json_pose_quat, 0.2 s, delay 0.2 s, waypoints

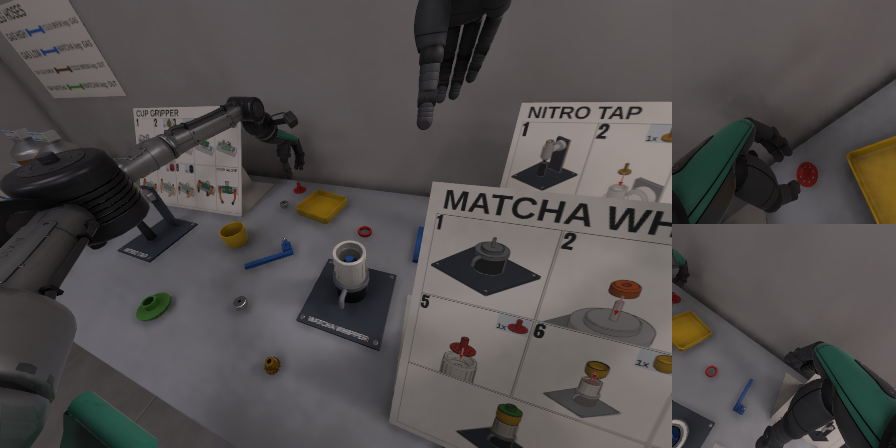R 513 44 1131, 0 0 -100, 100 0 0, 96, tips 15 -12 123, 21 106 124, 4 106 125, -13 107 122, -28 104 102. L 728 411 903, 0 -1 -100, -100 2 0, 32, tips 15 -23 124, 24 -71 126, 6 -70 125, -10 -40 66, -21 -39 60. Base. Head 22 27. Camera 192 34 1203, 69 33 -64, 36 -93 -9
{"right": {"position": [0.513, 0.044, 1.131], "rotation": [0.000, -0.707, -0.707, 0.000], "gripper": 0.096, "thumb": [0.015, -0.012, 0.123], "index": [0.021, 0.106, 0.124], "middle": [0.004, 0.106, 0.125], "ring": [-0.013, 0.107, 0.122], "little": [-0.028, 0.104, 0.102]}, "left": {"position": [0.728, 0.411, 0.903], "rotation": [0.002, 0.700, -0.714, 0.003], "gripper": 0.032, "thumb": [0.015, -0.023, 0.124], "index": [0.024, -0.071, 0.126], "middle": [0.006, -0.070, 0.125], "ring": [-0.010, -0.040, 0.066], "little": [-0.021, -0.039, 0.060]}, "base": [0.000, 0.000, 0.000], "head": [0.383, 0.470]}

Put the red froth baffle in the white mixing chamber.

{"right": {"position": [0.513, 0.045, 1.131]}, "left": {"position": [0.729, 0.412, 0.896], "rotation": [-0.003, 0.707, -0.707, 0.002], "ring": [-0.010, -0.040, 0.067]}}
